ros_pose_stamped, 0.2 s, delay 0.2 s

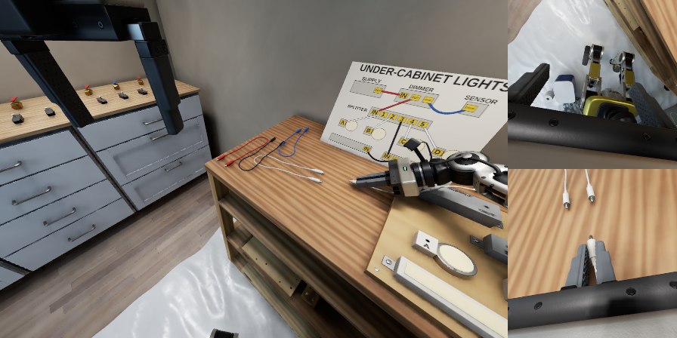R 535 -260 26, 27 76 -59, 94 -33 -1, 10. L 285 188 314, 0 0 -100, 0 -100 0, 110. Base. Head 8 41. Camera 124 12 398, 75 11 -66, 15 -99 0
right_pose: {position: {x: 0.5350, y: -0.2605, z: 0.0262}, orientation: {x: -0.728, y: -0.513, z: -0.369, w: 0.265}}
right_gripper: {position: 0.0105}
left_pose: {position: {x: 0.2853, y: 0.1876, z: 0.3138}, orientation: {x: 1.000, y: 0.001, z: 0.001, w: 0.000}}
left_gripper: {position: 0.1100}
base: {forward: 0.0000, left: 0.0000, turn_left: 0.000}
head: {pan: 0.148, tilt: 0.717}

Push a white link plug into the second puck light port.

right_pose: {position: {x: 0.5158, y: -0.2845, z: 0.0586}, orientation: {x: -0.841, y: -0.385, z: -0.344, w: 0.162}}
right_gripper: {position: 0.0002}
left_pose: {position: {x: 0.2852, y: 0.1875, z: 0.3138}, orientation: {x: 1.000, y: 0.001, z: 0.001, w: 0.000}}
